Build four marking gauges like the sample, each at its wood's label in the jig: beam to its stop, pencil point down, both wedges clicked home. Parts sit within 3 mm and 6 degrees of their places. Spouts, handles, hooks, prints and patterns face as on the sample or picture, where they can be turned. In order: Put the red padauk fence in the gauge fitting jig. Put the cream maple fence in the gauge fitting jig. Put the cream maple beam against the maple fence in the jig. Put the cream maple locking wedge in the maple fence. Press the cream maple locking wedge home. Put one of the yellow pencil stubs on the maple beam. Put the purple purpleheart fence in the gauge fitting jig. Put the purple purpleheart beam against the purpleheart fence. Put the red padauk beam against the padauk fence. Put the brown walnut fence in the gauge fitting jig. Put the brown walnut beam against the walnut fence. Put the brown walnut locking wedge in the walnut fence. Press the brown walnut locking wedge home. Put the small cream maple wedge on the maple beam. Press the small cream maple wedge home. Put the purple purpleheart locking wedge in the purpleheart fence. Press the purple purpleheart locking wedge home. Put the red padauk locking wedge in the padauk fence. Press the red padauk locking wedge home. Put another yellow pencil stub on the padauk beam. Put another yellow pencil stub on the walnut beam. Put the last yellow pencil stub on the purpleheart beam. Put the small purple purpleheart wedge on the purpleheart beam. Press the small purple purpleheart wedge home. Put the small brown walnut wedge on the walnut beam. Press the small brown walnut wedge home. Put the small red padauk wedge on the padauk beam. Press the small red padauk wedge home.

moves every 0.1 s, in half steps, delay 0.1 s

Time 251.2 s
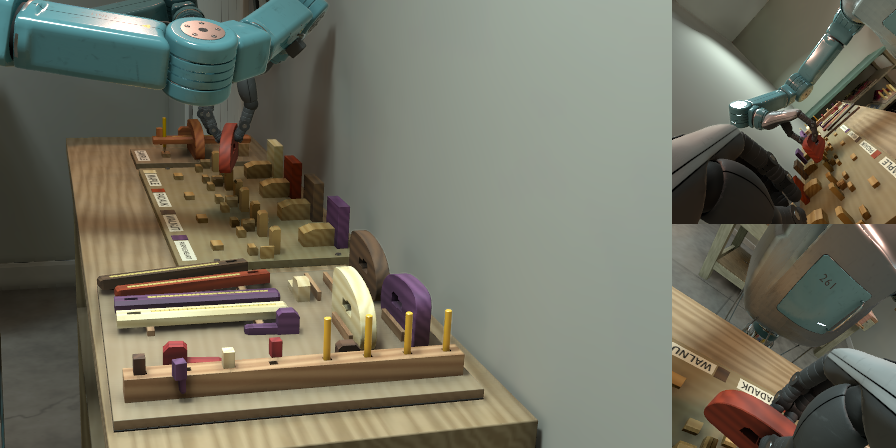C516 R462570624501600500401501488013t515532624i524560625m507560625e460531569 L439559701520585451468553578005t515463624i521444625m504443625e361544720

R485520532502472499500e492480542
R493514514500486500500e495492524
R498506505500496500500
hold
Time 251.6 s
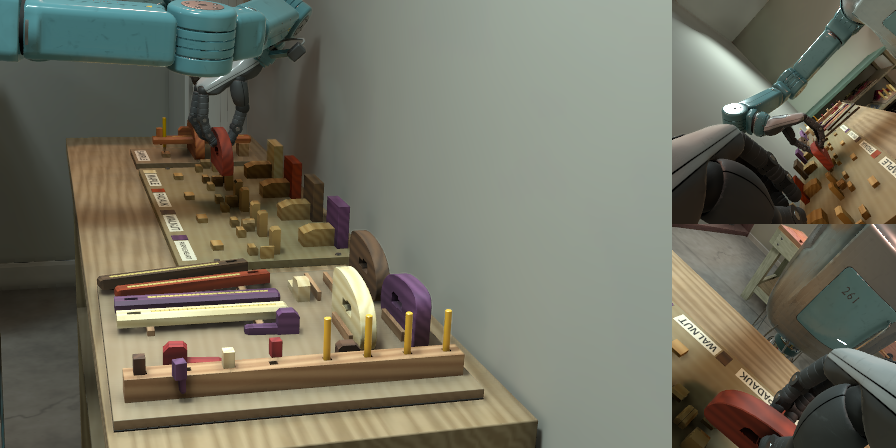C516 R459574630501600500405501470013t515532624i524560625m507560625e459529576 L439559701520585451468553578005t515463624i521444625m504443625e361544720

hold
hold
R504506500
R507512501499502503500e498496505
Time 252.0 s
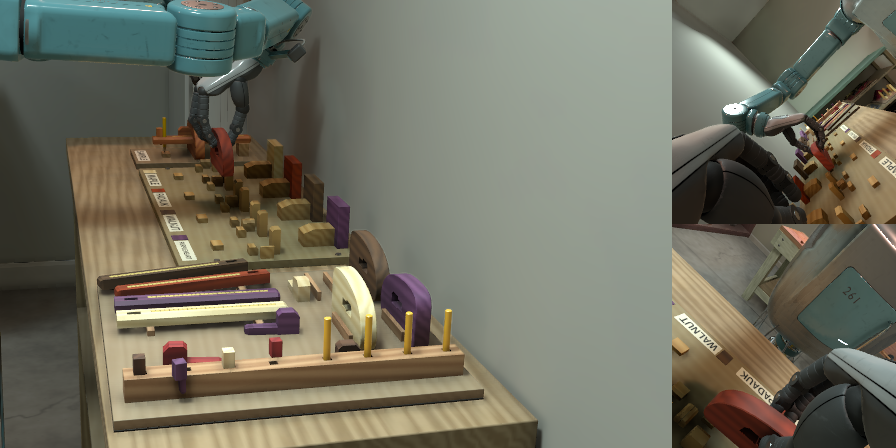C516 R459574630501600500405501470013t515532624i524560625m507560625e459529576 L439559701520585451468553578005t515463624i521444625m504443625e361544720

R506524500e500496504
R502530499e500502500
R502532499t502513496
R500526500
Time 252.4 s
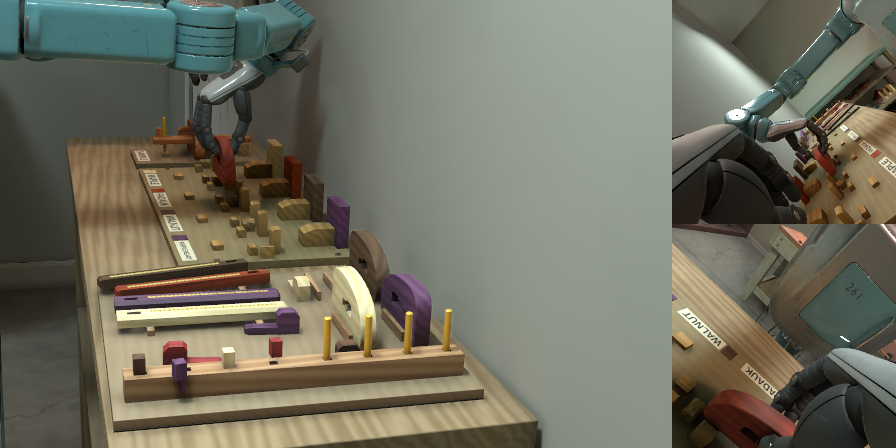C516 R460579630500600500404500471013t515532624i524560625m507560625e459529576 L439559701520585451468553578005t515463624i521444625m504443625e361544720

R501522502
R500520500
R500514500
R500510500t501510497i499495498m499495498
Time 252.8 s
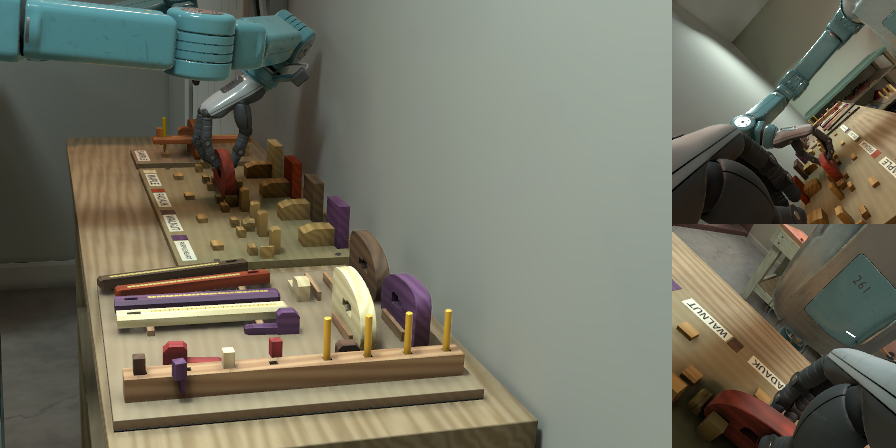C516 R460584630500600500404500471013t516532624i524560625m507560625e458532576 L439559701520585451468553578005t515463624i521444625m504443625e361544720

Rt500503499i500498499m500498499
Rt500499500i500501500m500501500
Rt500499500i500501500
R502500499t500499500i500502500m500502500
Rt500498500i500503500m500503500
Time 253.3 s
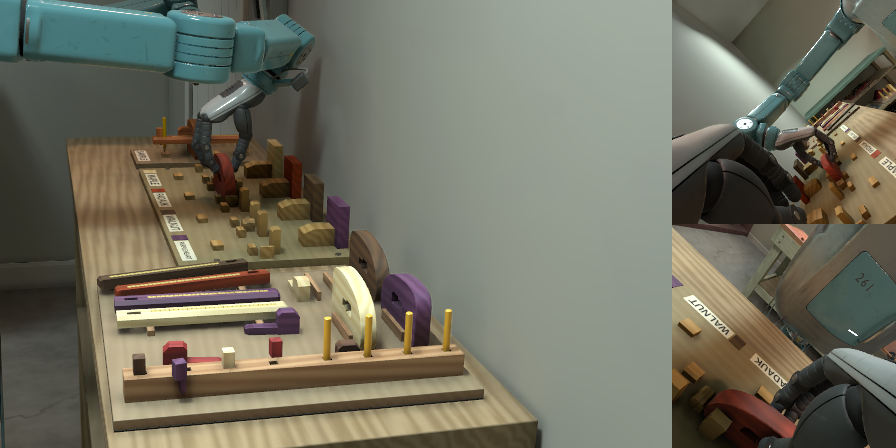C516 R460584630500600500404500471016t515530624i524562625m506562625e458532577 L439559701520585451468553578005t515463624i521444625m504443625e361544720

Rt500494500i500507500m500507500
Ri500507500m500507500
hold
hold
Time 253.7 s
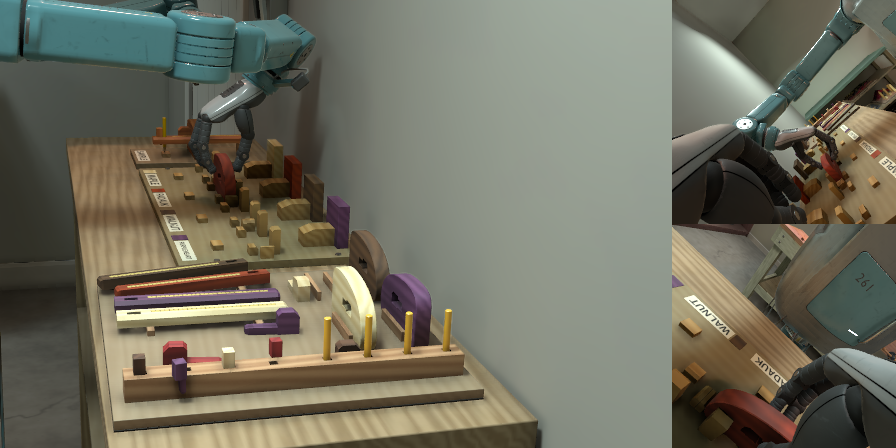C516 R461584630500600500404500471029t515525624i524569625m507569625e458532576 L439559701520585451468553578005t515463624i521444625m504443625e361544720

hold
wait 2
R500486500500502500500
R502470495500504500500
R509458479500514500500
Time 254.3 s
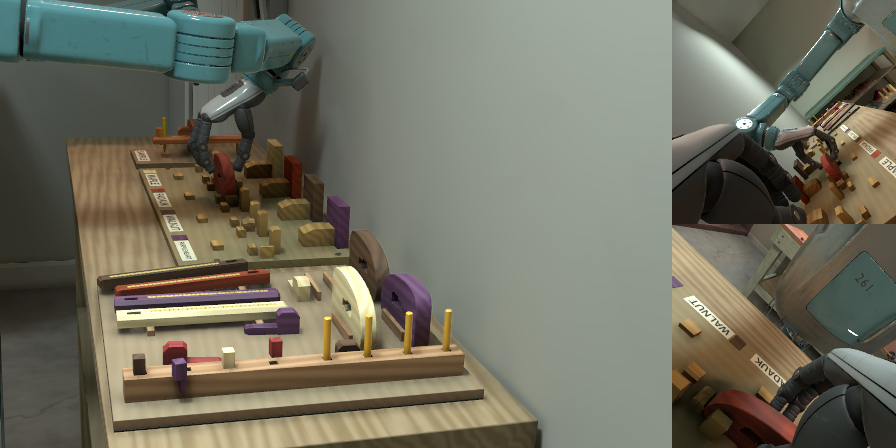C516 R461583630500600500404500472030t515524624i524569625m507569625e459531576 L439559701520585451468553578005t515463624i521444625m504443625e361544720

R515456459498528501500
R526470433500544500500e516486404
R535486412500558500500e513492375
R537498398501566502500e502498360
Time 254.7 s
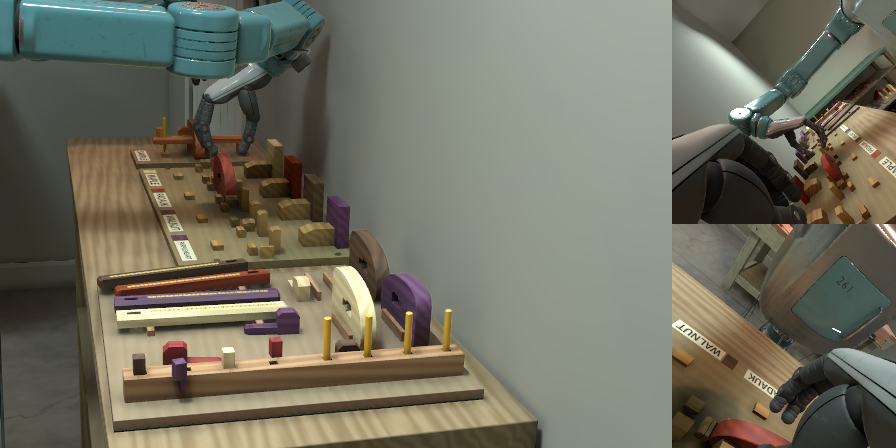C516 R465575620500600500400500495030t515524624i524569625m507569625e462528557 L439559701520585451468553578005t515463624i521444625m504443625e361544719

R539500395501568502500
R540500394501568502500
R541500396500570500500
R541500396500570500500
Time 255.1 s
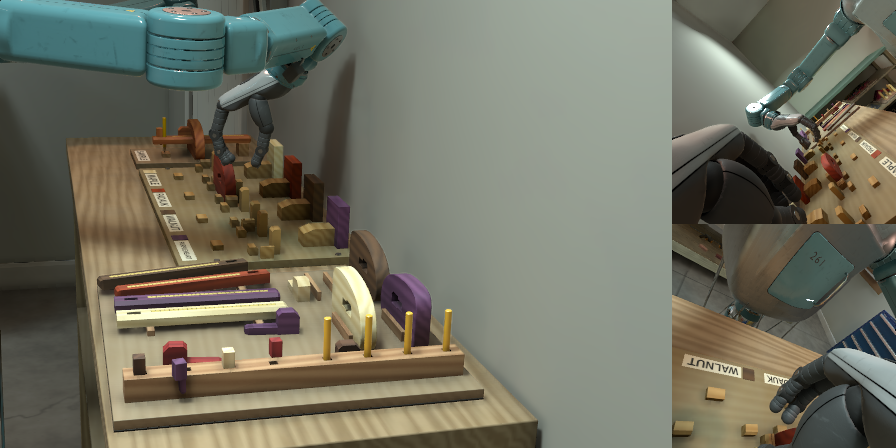C516 R473575598499600500410499543030t515524624i524569625m507569625e457528529 L439559701520585451468553578005t515463624i521444625m504443625e361544720

R540500394500570500500
R540500394501568502500
R540500394501568502500
R541500396500570500500
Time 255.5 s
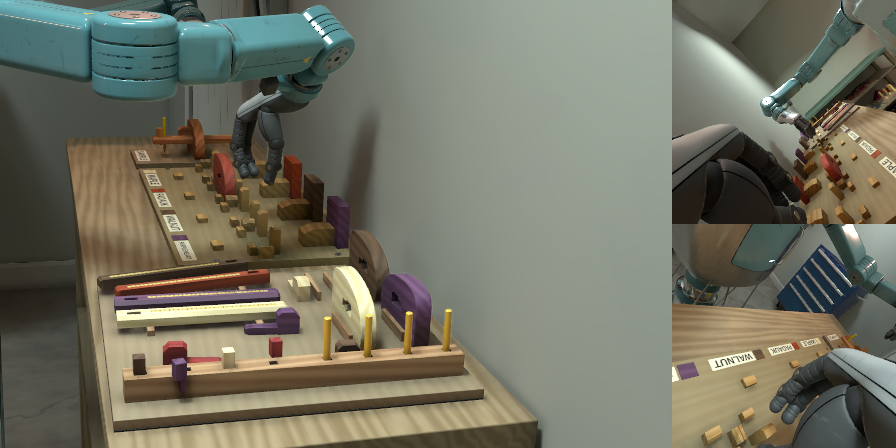C516 R481575576499600501442499581030t515524624i524569625m507569625e446527508 L439559701520585451468553578005t515463624i521444625m504443625e361544720

R539500397500570500500
R539500395500568500500
R540500394500568500500
R540500394500570500500
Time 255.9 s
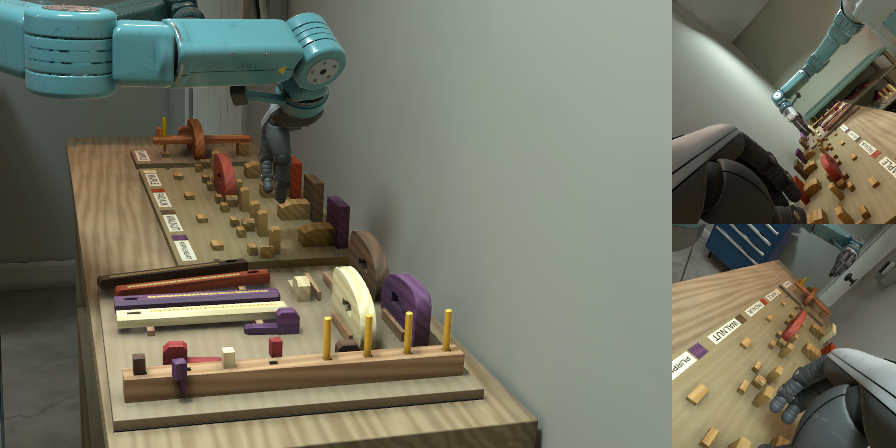C516 R489575554499600502488498599030t515524624i524569625m507569625e433524496 L439559701520585451468553578005t515463624i521444625m504443625e361544720

R541500396499570498500
R541500396499568498500e455492469
R541500396500568500500e460496476
R539500397500570500500e464494480
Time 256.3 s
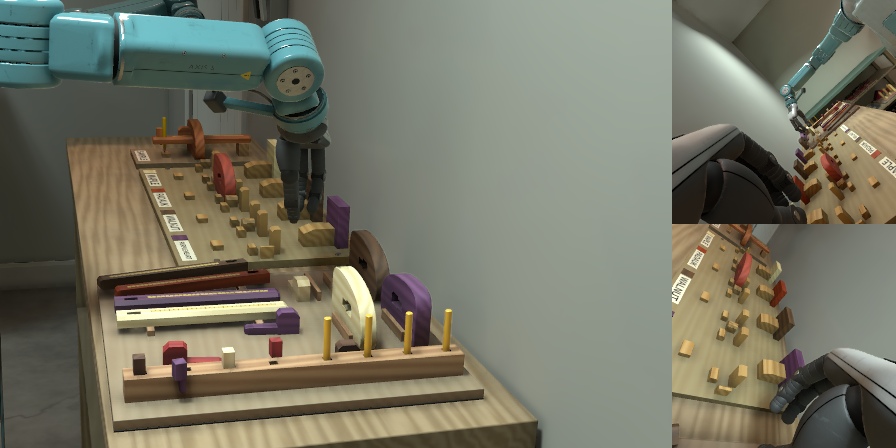C516 R498575533501600502538498593030t515524624i524569625m507569625e423522489 L439559701520585451468553578005t515463624i521444625m504443625e361544720

R539500395500570500500e467494483
R539502395499570498500
R540500399499568498500
R538500404498564501500
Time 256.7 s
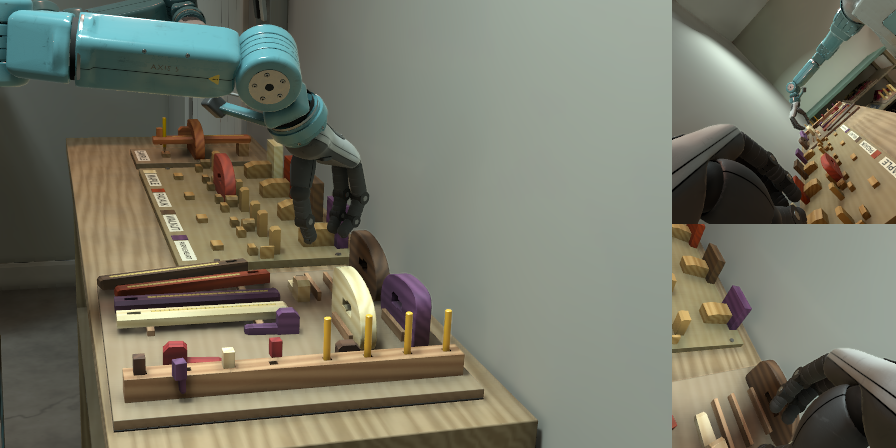C516 R506575511501600502578498563030t515524624i524569625m507569625e418521487 L439559701520585451468553578005t515463624i521444625m504443625e361544719

R534500414498556501500
R524500438499542498500
R515500463499526498500
R508500484
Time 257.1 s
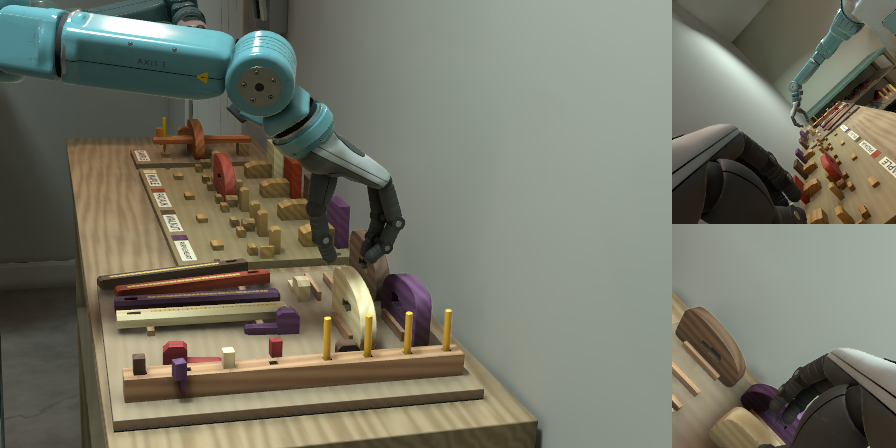C516 R512575495502600501595498531030t515524624i524569625m507569625e418520487 L439559701520585451468553578005t515463624i521444625m504443625e361544719

R505500496498504501500
hold
R498500501500500500500
hold
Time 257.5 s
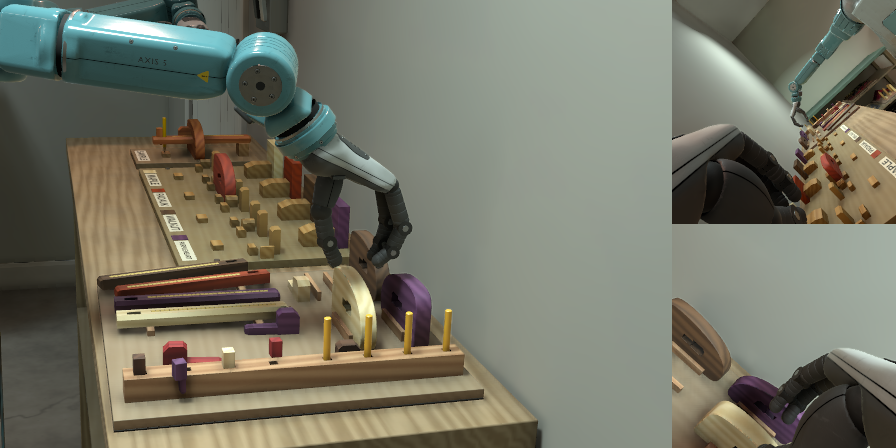C516 R513575494502600500596498528030t515524624i524569625m507569625e419520487 L439559701520585451468553578005t515463624i521444625m504443625e361544719

R500500500
R501504502
R500512500
R498524501500498500500
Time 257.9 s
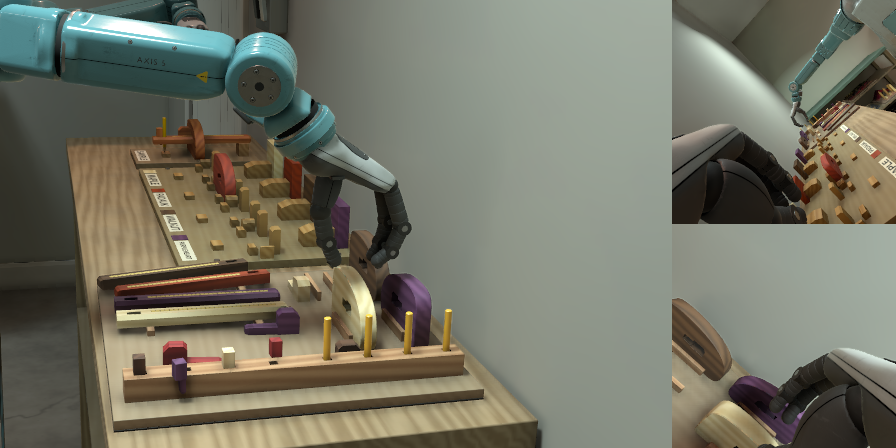C516 R513576494502600501596498528030t515524624i524569625m507569625e419520487 L439559701520585451468553578005t515463624i521444625m504443625e361544719

R500538500
R500540500
R500532500
R499518498
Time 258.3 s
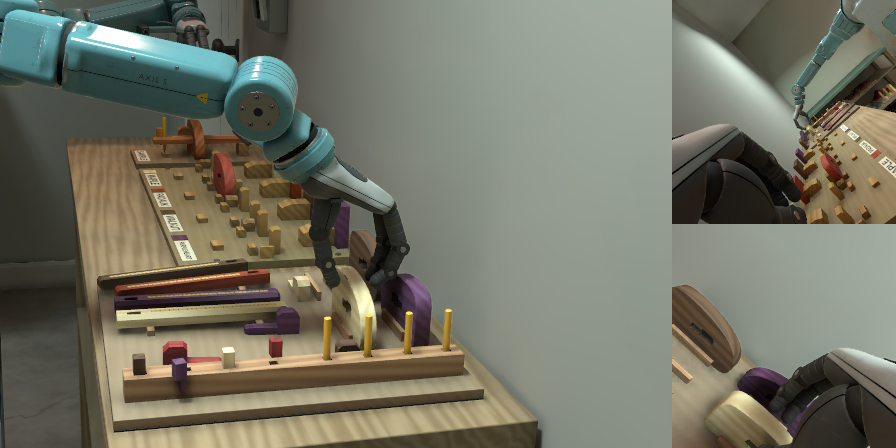C516 R513583494502600501596498529030t515524624i524569625m507569625e420521487 L439559701520585451468553578005t515463624i521444625m504443625e361544719

hold
hold
hold
Rt500504500i500496500m500495500
hold
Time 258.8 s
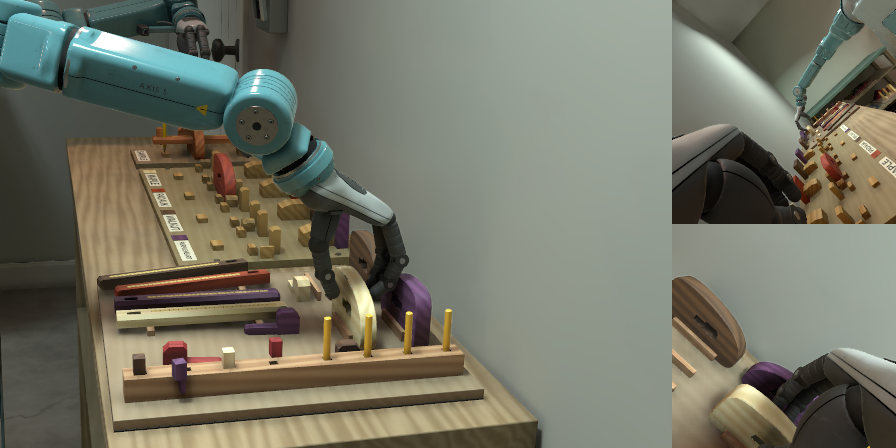C516 R513584494502600501596498529028t515525624i524569625m507568625e420521488 L439559701520585451468553578005t515463624i521444625m504443625e361544719

Ri500496500m500495500
Rt500503500i500496500m500495500
Rt500503500i500496500m500495500
Ri500496500m500495500
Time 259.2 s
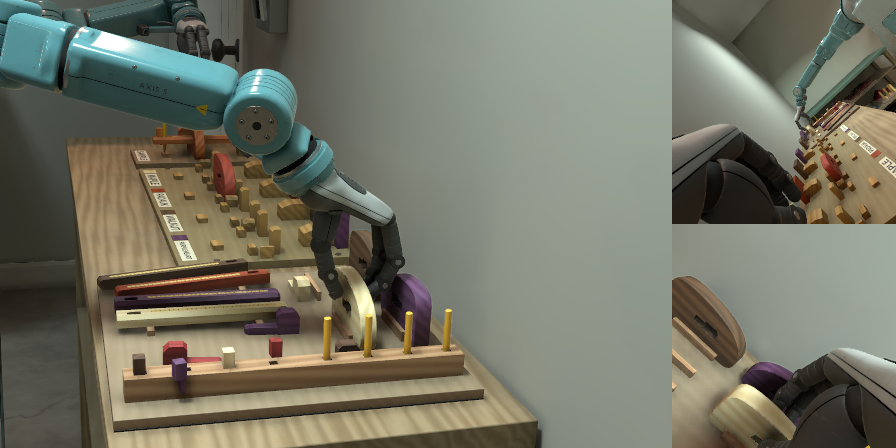C516 R513584494502600501596498529018t516529624i524563625m507562625e420521488 L439559701520585451468553578005t515463624i521444625m504443625e361544719

Rt500503500i500496500m500495500
Rt500499500i500496500m500501500
Ri500495500
Rt500503500i499499500m500497499
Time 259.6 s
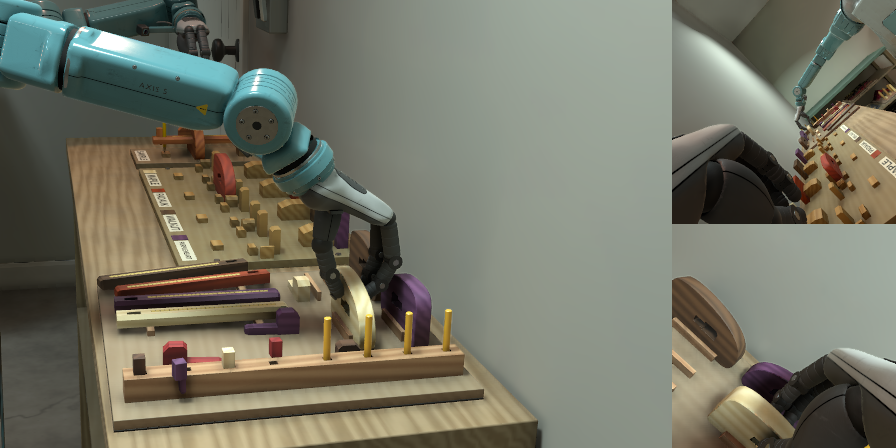C516 R513584494502600501596498529016t515529624i525559626m507561625e420521488 L439559701520585451468553578005t515463624i521444625m504443625e361544719

Rt500510498i499498499m500494498
Rt501515496i498496498m499492497
Rt501515496i499494498m499493497
Ri499493498m499492497
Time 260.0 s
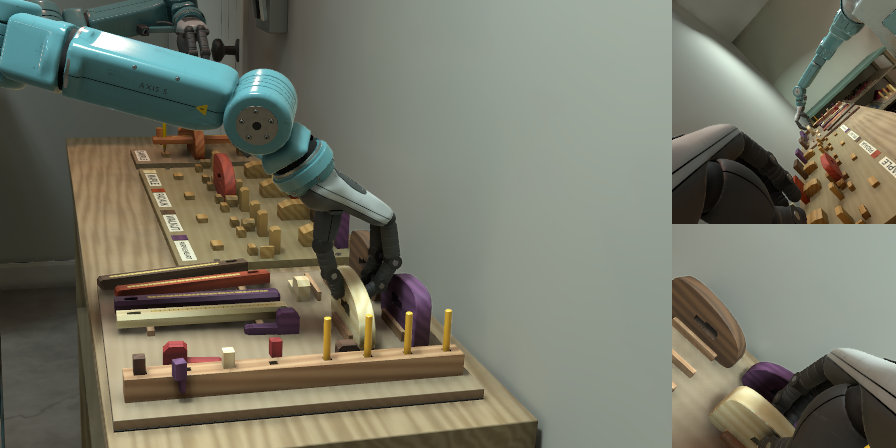C516 R513584494502600501596498529013t515532624i524559625m506559625e420521488 L439559701520585451468553578005t515463624i521444625m504443625e361544719

hold
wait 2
R499486503
R497468508
R491440525
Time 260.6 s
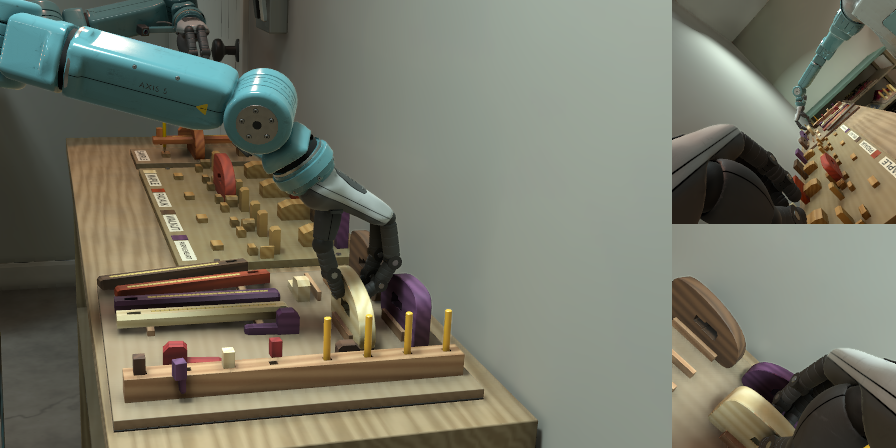C516 R513582494502600501596498529013t515531624i524559625m506559625e419521487 L439559701520585451468553578005t515463624i521444625m504443625e361544719

R482422546
R473426574
R464444595e472488490
R460470606e480492493
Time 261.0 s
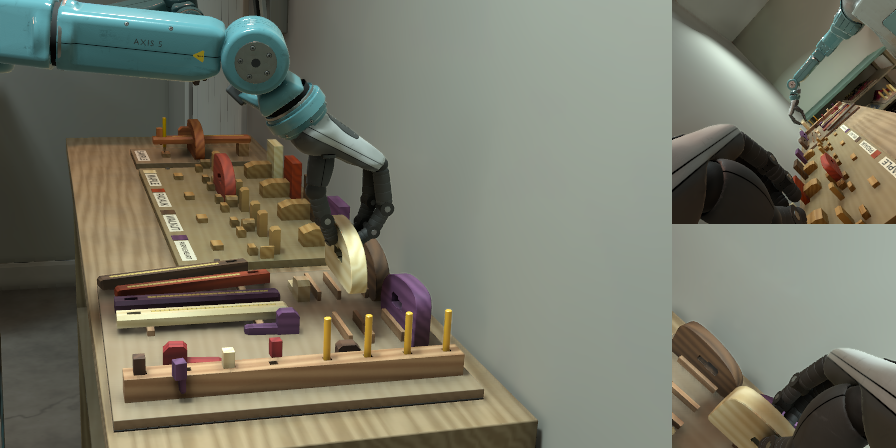C516 R508568505502600500596498529013t515531624i524559625m506559625e414517485 L439559701520585451468553578005t515463624i521444625m504443625e361544719

R459488608e492498497
R459498610
R459500610
R459502610
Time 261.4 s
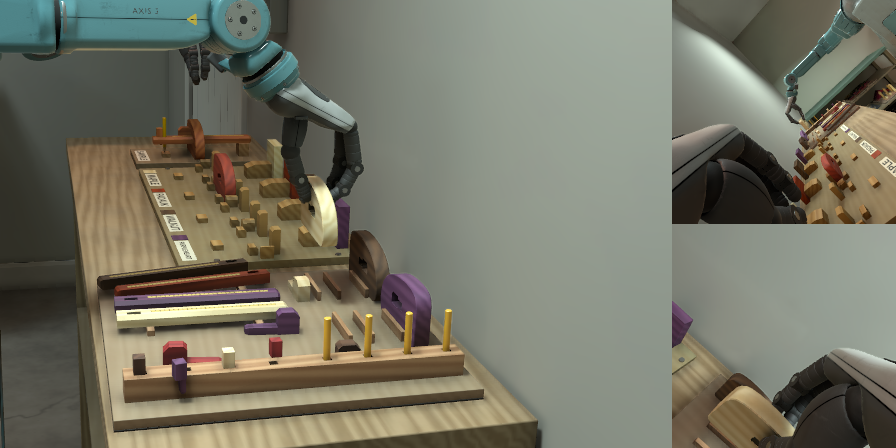C516 R500566528502600500596498529013t515531624i524559625m506559625e413517485 L439559701520585451468553578005t515463624i521444625m504443625e361544719

R459500610
R457500611
R457500611
R459500610
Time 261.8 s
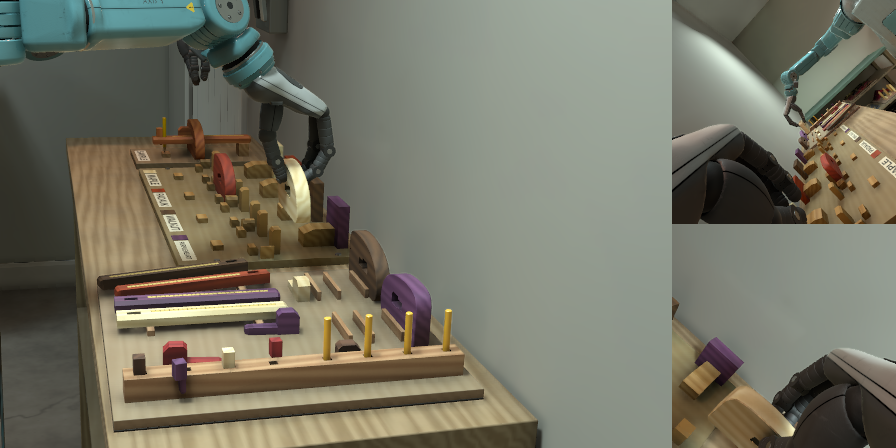C516 R491566551502600500596498529013t515531624i524559625m506559625e421519488 L439559701520585451468553578005t515463624i521444625m504443625e361544719

R459500610
R459500608500498500500
R459500608
R459500608
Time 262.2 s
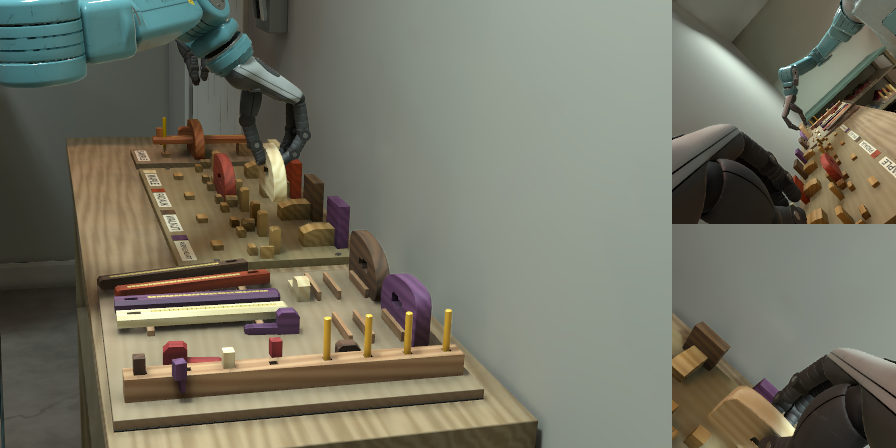C516 R483566574502600500596498529013t515531624i524559625m506559625e436525499 L439559701520585451468553578005t515463624i521444625m504443625e361544719

R459498610
R459500610e578526604
R459500610e570520611
R459500610e560518618
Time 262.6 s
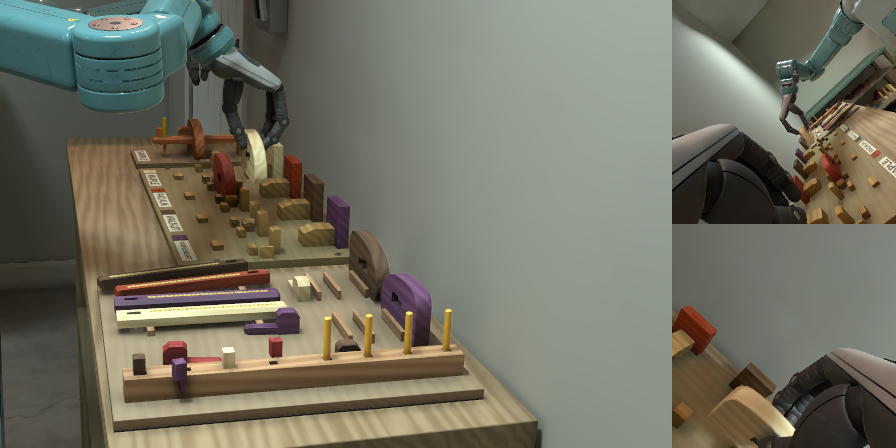C516 R474566596502600500596498529013t515531624i524559625m506559625e452531519 L439559701520585451468553578005t515463624i521444625m504443625e361544719

R457500611e550516624
R459500608
R459500610
R457500611e517482623
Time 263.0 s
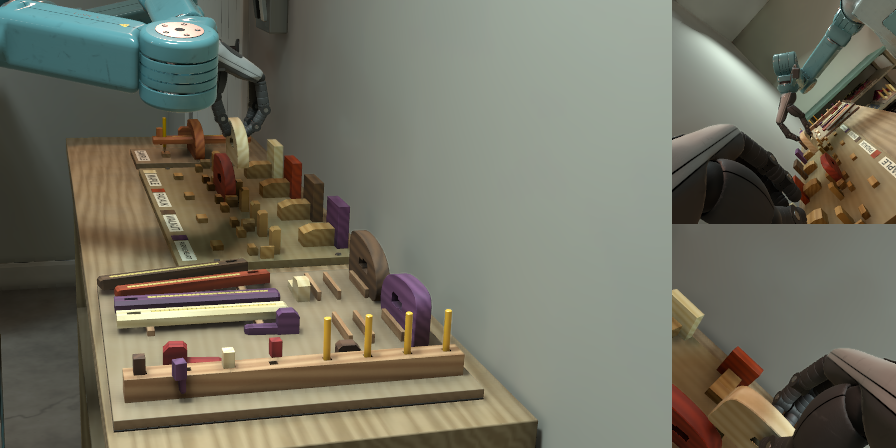C516 R466566619502600500596498529013t515531624i524559625m506559625e461534546 L439559701520585451468553578005t515463624i521444625m504443625e361544720

R457500609503498501500e507456614
R459498608e497448612
R459498608e486460612
R461502603e476478610
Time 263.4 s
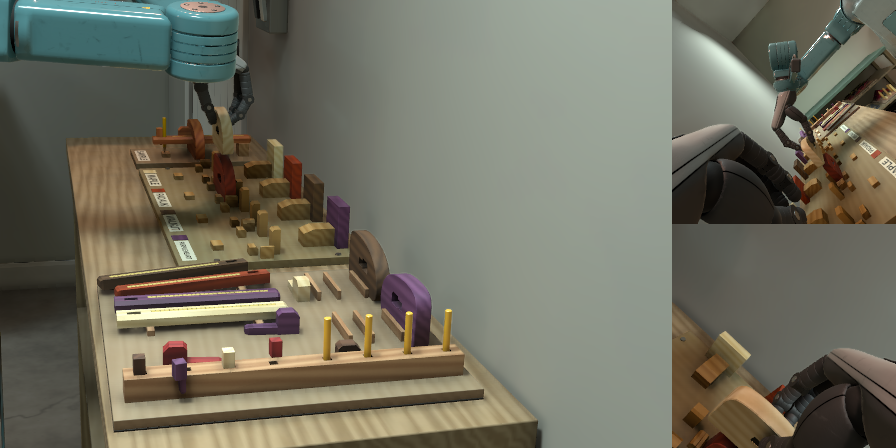C516 R457566642502600501596498530013t515531624i524559625m506559625e460525570 L439559701520585451468553578005t515463624i521444625m504443625e361544720

R465506593
R473520570
R482534544 L500500500
R491536521
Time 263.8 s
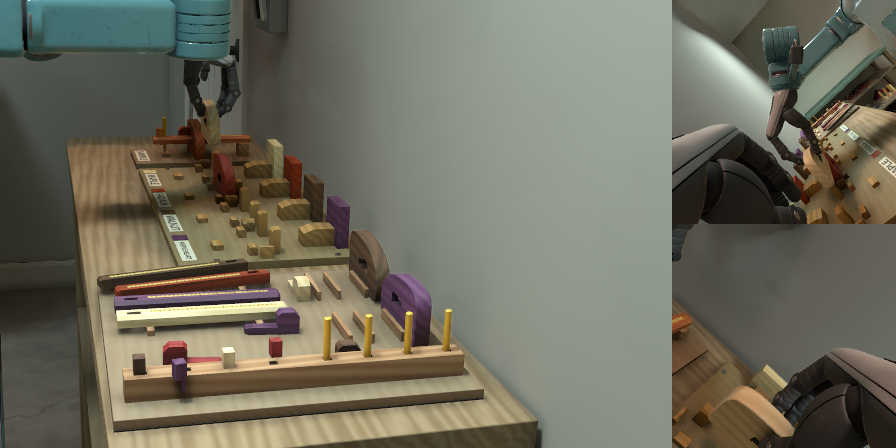C516 R451569659502600501595498530013t515531624i524559625m506559625e456526585 L439559701520585451468553578005t515463624i521444625m504443625e361544719

R499526507
R500514500
hold
hold
